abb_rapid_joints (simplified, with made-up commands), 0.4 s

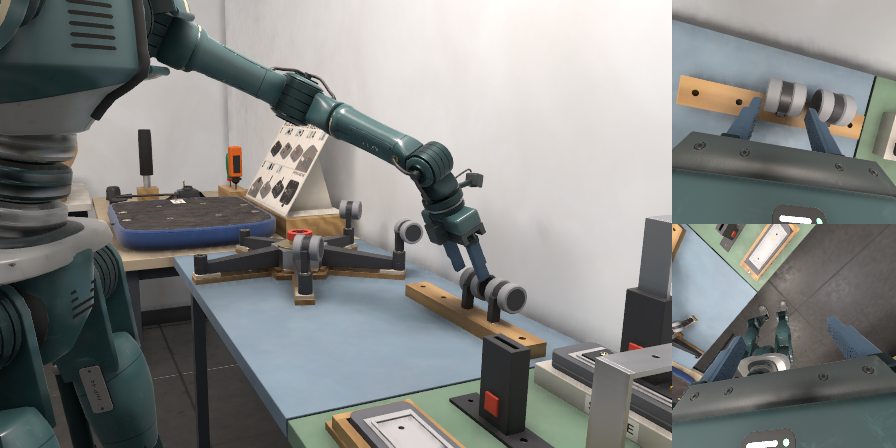R joints 151 46 -117 105 -47 99 -127, 358 -213 561, 0 0 -100, 0 -100 0, 110. L joints 61 39 -84 70 -133 61 -105, 599 324 101, 38 22 -90, 53 -85 1, 59. Torso joints 495. Base. Camera 500 -742 391, -13 97 -20, 99 13 1
T_ROB_R: MoveAbsJ [150.7,45.7,-116.9,105.1,-46.8,99.4,-127.0], v10, fine, tool0;
T_ROB_R: g_MoveTo 110.0;
T_ROB_L: MoveAbsJ [61.5,39.3,-84.3,69.7,-133.2,61.1,-105.1], v10, fine, tool0;
T_ROB_L: g_MoveTo 59.3;
Set_torso [495.3];
Set_base [0.0,0.0,0.0];

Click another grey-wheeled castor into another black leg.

T_ROB_L: MoveAbsJ [59.2,34.7,-84.8,58.7,-132.3,54.4,-109.4], v150, fine, tool0;
Set_base [-0.1,-0.2,0.0];
